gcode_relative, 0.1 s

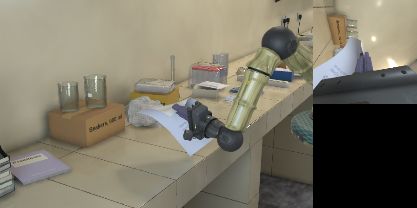R 630 12 218, 50 -84 20, 20 34 92, 2. Camera 973 1325 638, -20 -94 -28, -98 21 -1

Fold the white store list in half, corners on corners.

G91 G1 X-1.1 Y-0.3 Z0.2 A0.0 B0.0 C0.0 S0.0
